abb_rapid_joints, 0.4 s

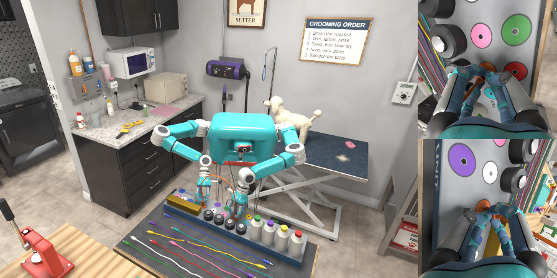R joints 94 62 -101 130 42 -67 154, 475 -201 983, 65 3 -76, 51 -76 41, 1, tips 0 1 121, 13 0 122, 0 15 123, -6 0 125. L joints 96 23 -89 74 -92 59 -95, 551 -29 977, 30 -22 -93, -94 -24 -25, 4, tips 0 2 122, 12 0 121, 0 -16 122, -6 0 122. Torso joints 468. Base. Camera 1474 -58 1923, -87 -10 -48, -11 99 -1
T_ROB_R: MoveAbsJ [93.5,61.9,-101.1,130.1,41.9,-66.6,153.8], vmax, fine, tool0;
T_ROB_R: g_MoveTo 1.4;
T_ROB_R: Set_thumb [0.0,0.5,120.7];
T_ROB_R: Set_index [13.0,0.0,122.4];
T_ROB_R: Set_middle [0.0,15.4,122.8];
T_ROB_R: Set_ring [-6.4,0.0,125.0];
T_ROB_L: MoveAbsJ [96.1,23.2,-88.9,74.1,-92.1,58.7,-95.0], vmax, fine, tool0;
T_ROB_L: g_MoveTo 4.1;
T_ROB_L: Set_thumb [0.0,1.6,121.7];
T_ROB_L: Set_index [12.4,0.0,121.0];
T_ROB_L: Set_middle [0.0,-15.9,121.7];
T_ROB_L: Set_ring [-5.9,0.0,122.3];
Set_torso [468.1];
Set_base [0.0,0.0,0.0];

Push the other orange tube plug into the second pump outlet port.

T_ROB_R: MoveAbsJ [93.1,61.5,-101.2,129.7,41.8,-66.5,153.8], vmax, fine, tool0;
T_ROB_R: g_MoveTo 0.0;
T_ROB_R: Set_thumb [0.0,21.9,103.2];
T_ROB_R: Set_index [-19.5,0.0,95.5];
T_ROB_R: Set_middle [-3.0,-19.2,95.5];
T_ROB_R: Set_ring [31.6,0.0,89.1];
T_ROB_L: MoveAbsJ [95.8,22.8,-89.2,73.5,-92.0,58.8,-95.2], vmax, fine, tool0;
T_ROB_L: g_MoveTo 0.0;
T_ROB_L: Set_thumb [0.0,-28.4,92.5];
T_ROB_L: Set_index [-17.6,-10.0,98.0];
T_ROB_L: Set_middle [-6.0,26.1,75.8];
T_ROB_L: Set_ring [33.1,0.0,75.9];
Set_base [0.2,0.0,0.0];
